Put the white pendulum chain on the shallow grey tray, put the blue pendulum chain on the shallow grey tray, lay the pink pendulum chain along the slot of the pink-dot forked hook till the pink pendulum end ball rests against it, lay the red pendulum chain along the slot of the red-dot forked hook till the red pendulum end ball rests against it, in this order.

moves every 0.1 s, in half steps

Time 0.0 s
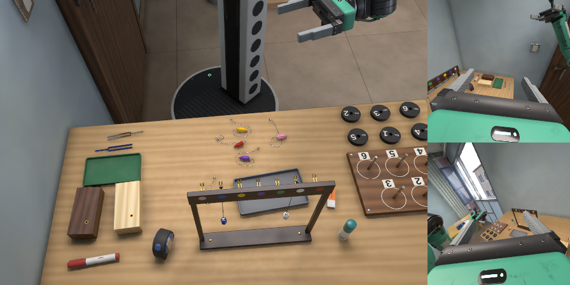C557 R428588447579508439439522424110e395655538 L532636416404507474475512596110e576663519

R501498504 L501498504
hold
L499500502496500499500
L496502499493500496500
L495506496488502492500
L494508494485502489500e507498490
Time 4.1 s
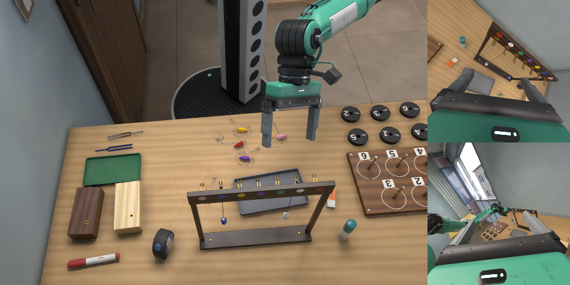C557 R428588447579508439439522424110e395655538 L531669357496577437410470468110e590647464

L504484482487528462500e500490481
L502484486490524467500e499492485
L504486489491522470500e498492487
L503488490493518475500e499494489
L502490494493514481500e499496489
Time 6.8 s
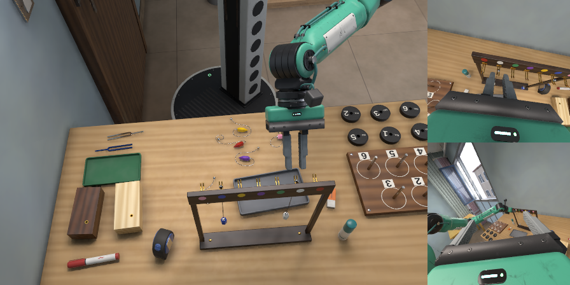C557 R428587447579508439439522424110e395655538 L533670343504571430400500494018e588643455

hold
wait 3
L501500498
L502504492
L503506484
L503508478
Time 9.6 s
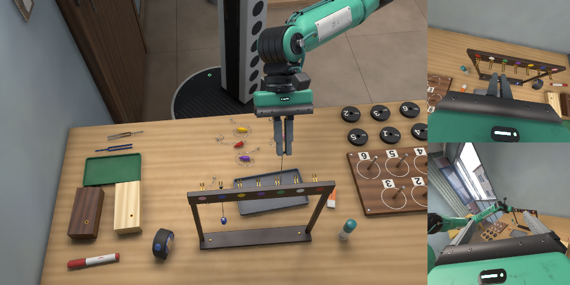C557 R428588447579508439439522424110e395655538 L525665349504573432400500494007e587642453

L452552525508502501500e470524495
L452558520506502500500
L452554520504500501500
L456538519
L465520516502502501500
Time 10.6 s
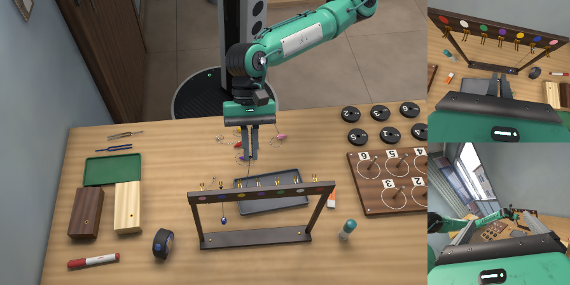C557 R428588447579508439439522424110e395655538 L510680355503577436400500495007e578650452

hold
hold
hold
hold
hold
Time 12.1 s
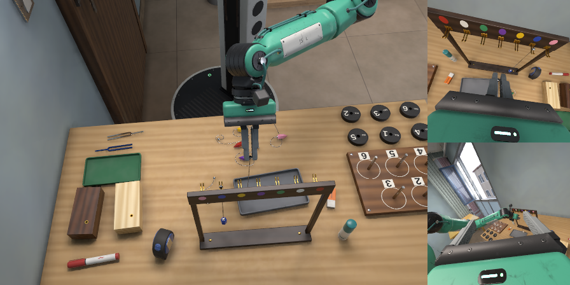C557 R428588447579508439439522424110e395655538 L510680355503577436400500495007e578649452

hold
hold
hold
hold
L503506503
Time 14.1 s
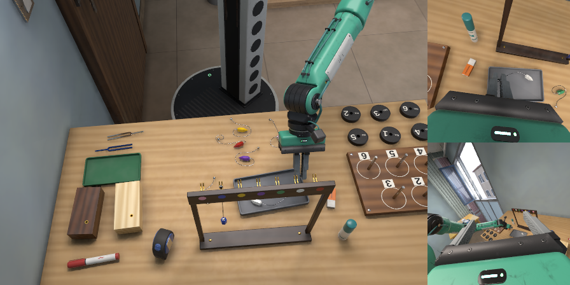C557 R428587447579508439439522424110e395655538 L546723364503583444400500495007e589650472

L472560508e461532490
L465558499504500499500e454532481
L465550491504500499500e453528476
L470544488504500501500e457524478
L478532491
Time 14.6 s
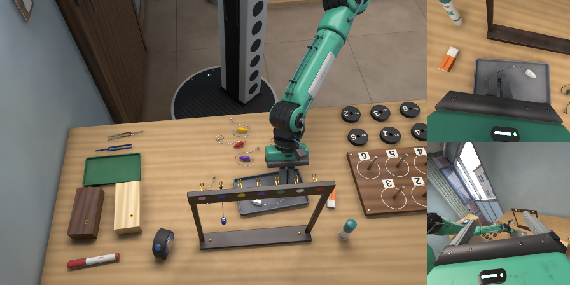C557 R428588447579508439439522424110e395655538 L538738363503585447400500495007e579658468

L485520495
L492510498
L496504499500500500511
hold
L499498502
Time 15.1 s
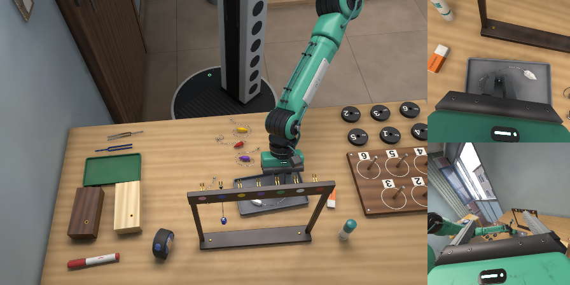C557 R428588447579508439439522424110e395655538 L536742361503585448400500495018e575659466

hold
hold
hold
L499478502
L497458503
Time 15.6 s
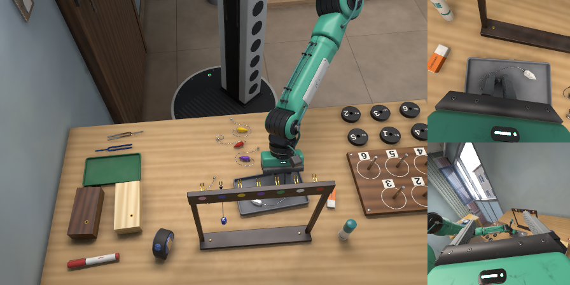C557 R428588447579508439439522424110e395655538 L535741361503585448400500495018e576659466

L489436501498500499500e517488499
L480422498496500499500e513490498
L466410493494500500500e507490492
L456408492494500500500e500492485
L449412488492500499500e492498480
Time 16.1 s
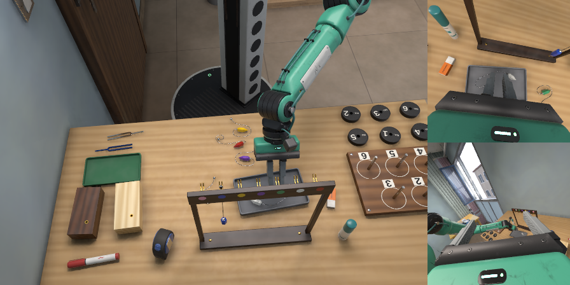C557 R428587447579508439439522424110e395655538 L528721360503583444400500495018e579656465

L444414486490500499500e484502478
L441414487490498499500e477504474
L440414489492498499500e474504471
L440414489491500501500e471504467
L439416489489500501500e467502464
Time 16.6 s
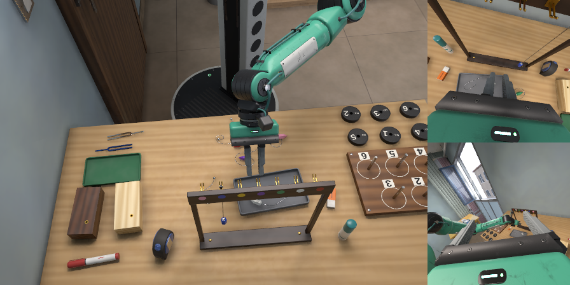C557 R428588447579508439439522424110e395655538 L513698356504578438400500494018e574657458

L439416489490500499500e462502461
L439416487490500499500e459500457
L445420482492500499500e457498457
L452426474492500499500
L462440467494500500500
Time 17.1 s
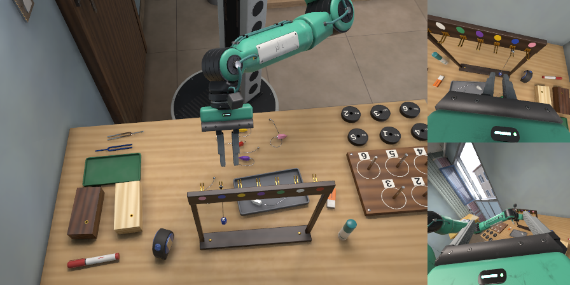C557 R428588447579508439439522424110e395655538 L497678350504573431400500494018e564656448

L472454462496500501500
L484468463497500501500
L492478472497500501500
L497488484
L498494493
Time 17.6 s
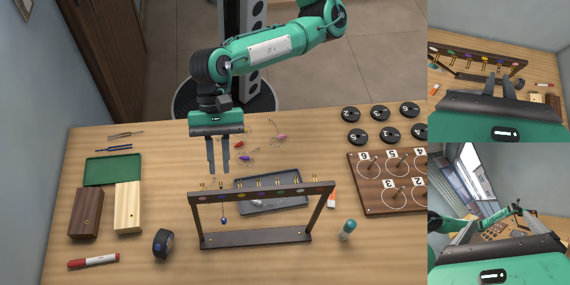C557 R428588447579508439439522424110e395655538 L493670341504571430400500494018e558653440

hold
hold
hold
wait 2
L501500496
L501504490
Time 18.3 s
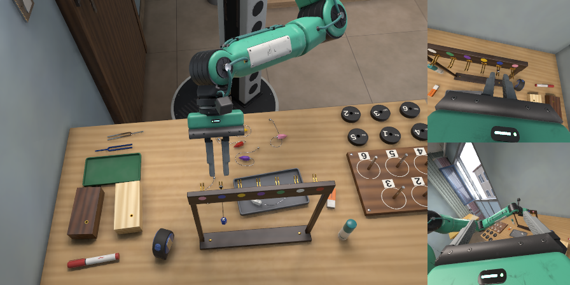C557 R428588447579508439439522424110e395655538 L493671340504571430400500494018e558653440

L501508484
L503510478e485502493
L505510478e485502493
L503508484
L501504492
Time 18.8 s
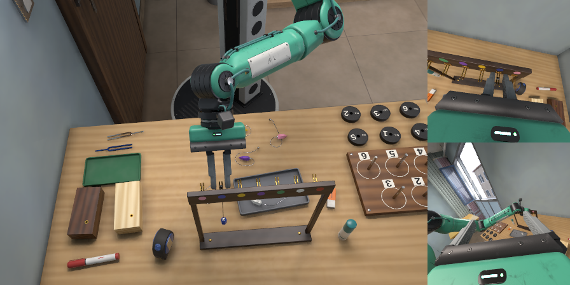C557 R428588447579508439439522424110e395655538 L494674334504571430400500494018e556653438

L501500496
hold
hold
L501498504500500500489
hold
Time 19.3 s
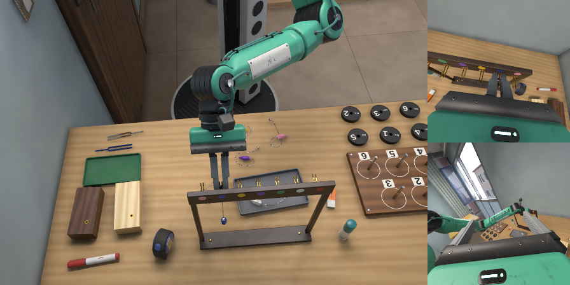C557 R428588447579508439439522424110e395655538 L494674334504571430400500494008e556653438

hold
hold
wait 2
L499476516
L499458529
L500450532
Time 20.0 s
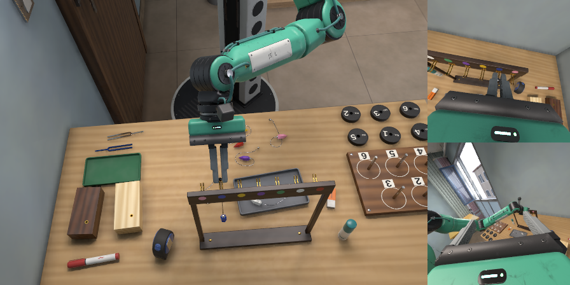C557 R428588447579508439439522424110e395655538 L494669337504571430400500494007e557652438

L502456528
L508466534e509500505
L517478545503500499500e520504517
L527498559504500499500e534506530
L535516568506500500500e542508541
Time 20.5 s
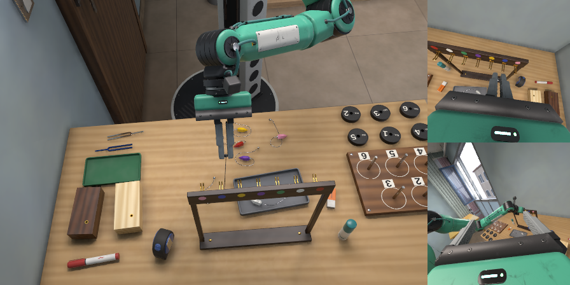C557 R428588447579508439439522424110e395655538 L498664348504572431400500494007e563652441

L535540562508500501500e540512546
L533554548508500501500e532512544
L532560544506500500500e531512548
L533554542504500499500e531510548
L529538539e527506540
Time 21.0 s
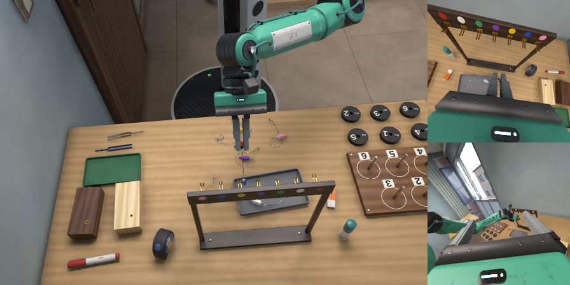C557 R428588447579508439439522424110e395655538 L507679361504576435400500494007e573655455

L524520531502500501500e522502530
L515508519e512500514
Le501500503
hold
hold
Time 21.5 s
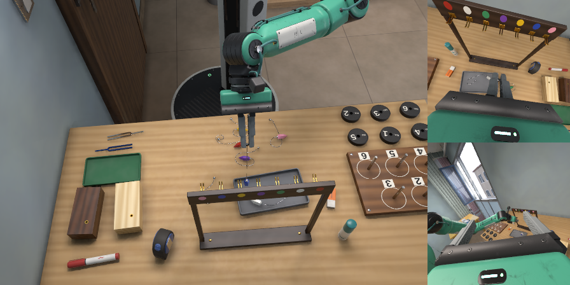C557 R428588447579508439439522424110e395655538 L509681364503577436400500495007e576655459

hold
hold
hold
hold
hold
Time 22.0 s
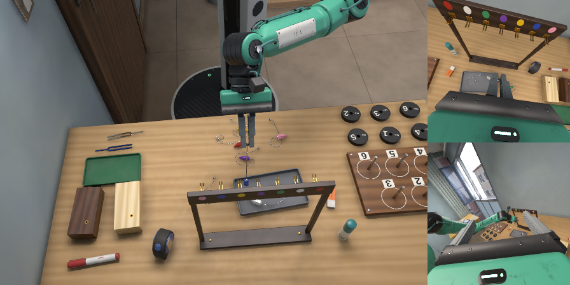C557 R428588447579508439439522424110e395655538 L509681364503577436400500494007e576655459

hold
hold
hold
hold
hold
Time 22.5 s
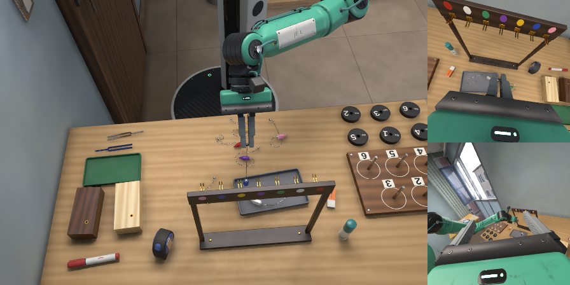C557 R428588447579508439439522424110e395655538 L509681364503577436400500494007e576655459

hold
hold
hold
hold
hold
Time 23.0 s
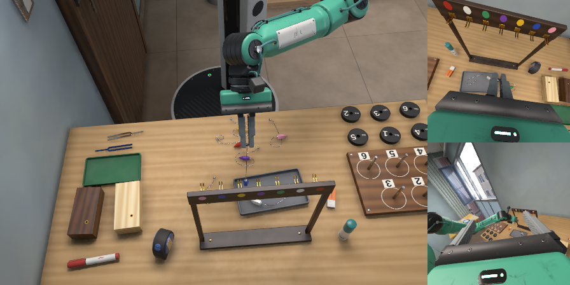C557 R428588447579508439439522424110e395655538 L509681364503577436400500494007e576655459

hold
hold
hold
hold
hold
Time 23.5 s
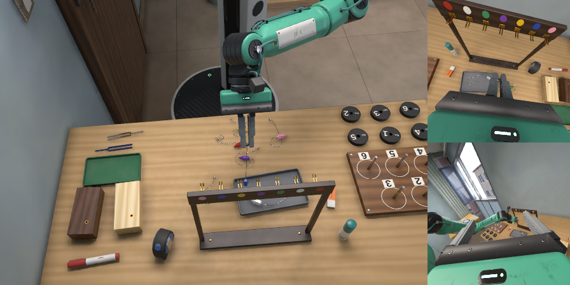C557 R428588447579508439439522424110e395655538 L509681364503577436400500494007e576655459

hold
hold
hold
L503506503
L507516504
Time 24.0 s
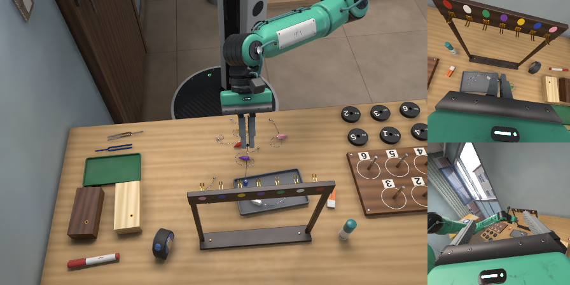C557 R428588447579508439439522424110e395655538 L509682364503577436400500495007e576655459

L519526506
L531532508
L544538512
L556542514e529496539
L567548515503500499500e532494544
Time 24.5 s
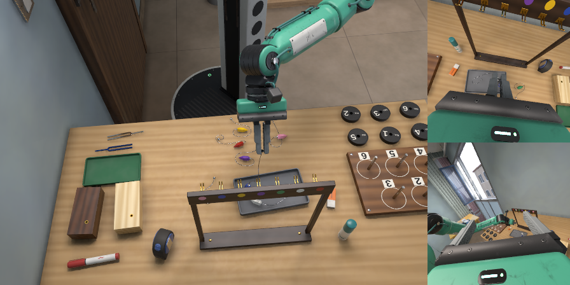C557 R428588447579508439439522424110e395655538 L520692366503577436400500495007e582654467

L572554519504500499500e533490542
L574560519504500499500e533486540
L574566518506500500500e528488536
L569568514506500500500e521490528
L563570508506500500500e513492517
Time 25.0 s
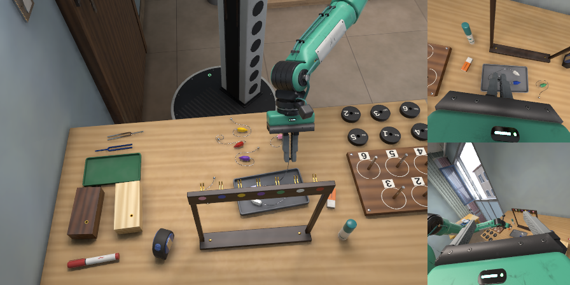C557 R428588447579508439439522424110e395655538 L539710369503580441400500495007e590651477

L547572496506500500500e501498498
L531572489506500500500e488506484
L509568484508500501500e476514476
L490564484506500500500e465522472
L473560491506500500500e460526474
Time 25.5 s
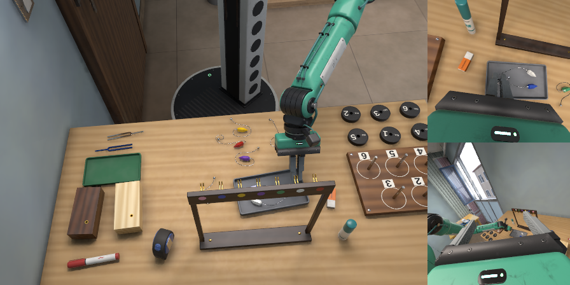C557 R428588447579508439439522424110e395655538 L544729366503584446400500495007e586654474

L464556501506500500500e456530481
L462548507e458528488
L465542510502500501500e463524492
L476532509e472520495
L485522508e480514498
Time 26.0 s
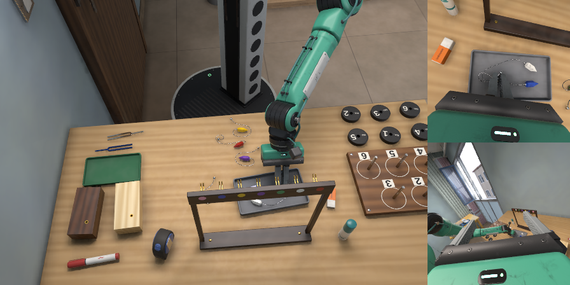C557 R428588447579508439439522424110e395655538 L536741367503586448400500495007e577660471

L491512508e488508498
L496504505502502501511e492504498
Le496502499
L499500504500500500500
hold
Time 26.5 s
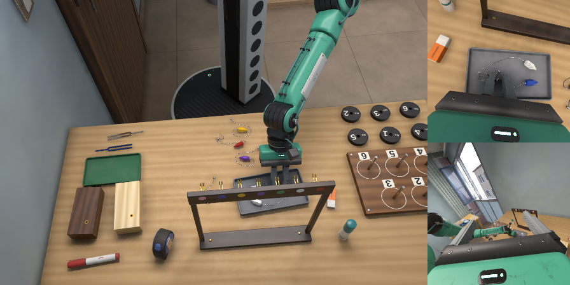C557 R428588447579508439439522424110e395655538 L535742367503586449400500495018e575661472

hold
hold
hold
hold
L502484507
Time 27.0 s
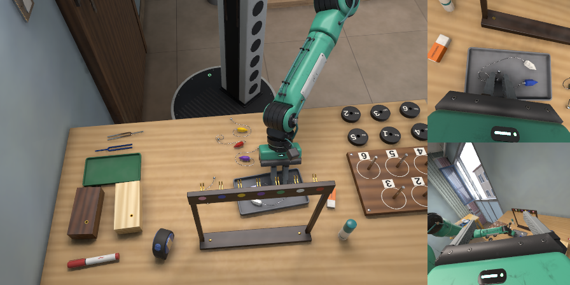C557 R428588447579508439439522424110e395655538 L534742367503586449400500495018e575662472

L501464515502498501500
L501448530502492501500
L499446548502488501500
L498458571502484501500
L497470587504480501500e503514568
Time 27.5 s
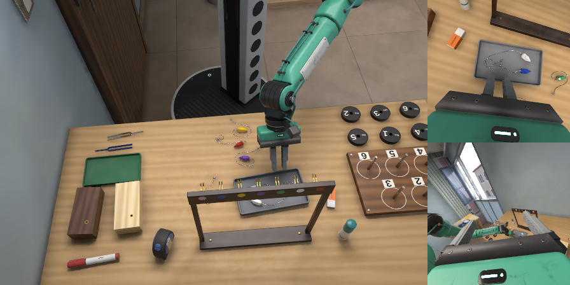C557 R428587447579508439439522424110e395655538 L534731377506587450401500487018e581660479

L495486599504476501500
L493496605504476501500
L495502608504476501500
L495504608506474502500e479516586
L495506608506474502500e472514588
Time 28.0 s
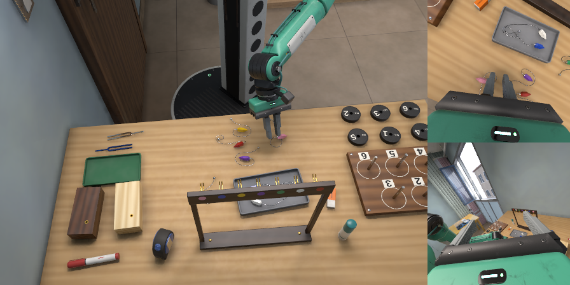C557 R428588447579508439439522424110e395655538 L532731407516589457407499464018e578664502

L495506606504474501500e472508586
L496508597504476499500e475504578
L497512587504480499500e476502568
L498514565504484501500e479500552
L500512546502488501500
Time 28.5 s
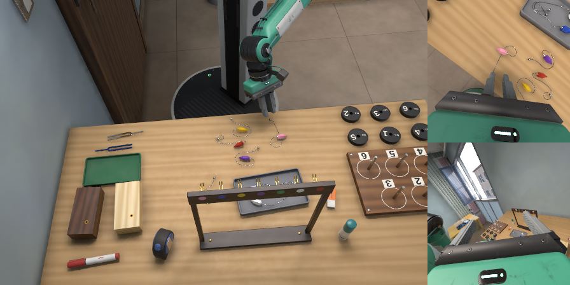C557 R428587447579508439439522424110e395655538 L531734429522590464415500447018e572665522

L500508525502494501500
L500504513
hold
L501500504
hold
hold
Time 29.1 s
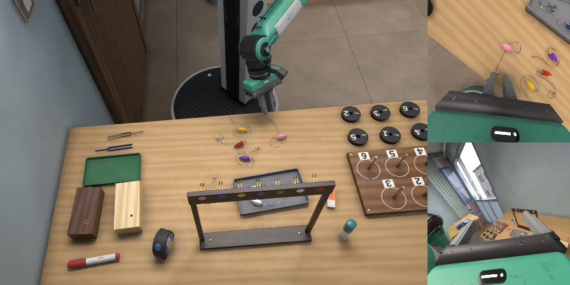C557 R428588447579508439439522424110e395655538 L531735431523591465416500446018e571664524

hold
L502502501
L503508499
L505516497
L506522496
L506526494
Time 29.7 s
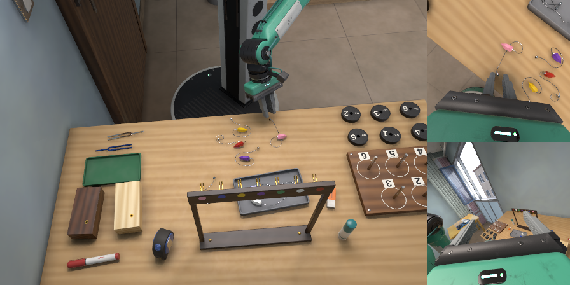C557 R428588447579508439439522424110e395655538 L532738430523591465416500446018e571665523

L506526494
L506520496
L505516497
L504510499
hold
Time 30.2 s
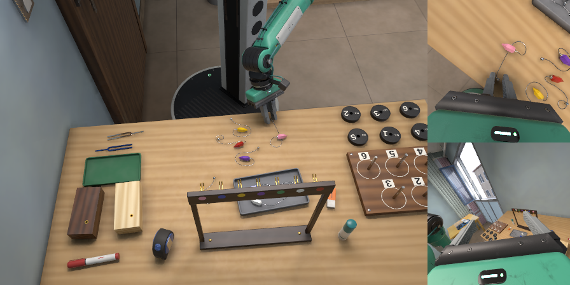C557 R428588447579508439439522424110e395655538 L534744428523591465416500446018e571665521

L501502503
L501502503500498500489
hold
hold
hold
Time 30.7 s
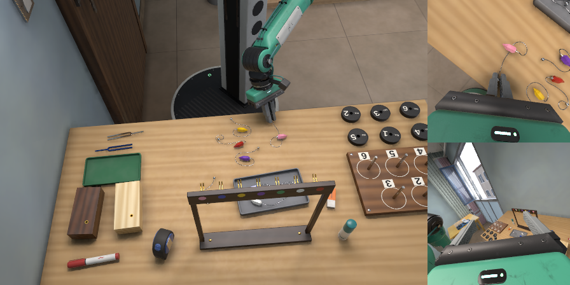C557 R428588447579508439439522424110e395655538 L534744429523591465416500445007e570666521

hold
hold
hold
L504478493e504498499
L508450482e513496494
L516422471e523490482
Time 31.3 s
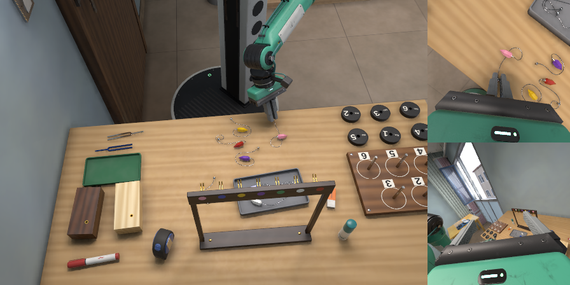C557 R428588447579508439439522424110e395655538 L534739426523591465416500445007e572665521

L519408466e529488474
L520400462e529488467
L519400462e526492464
L519400462e524492459
L518402464e522492457
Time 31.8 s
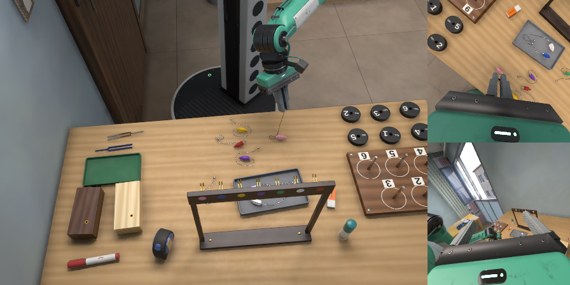C557 R428588447579508439439522424110e395655538 L539714416523591465416500445007e579662513

L516406471498502499500e521490461
L511412480496506499500e521488469
L507422492494508498500e519486479
L501432498492510498500e520486483
L492436493493510496500e516490476
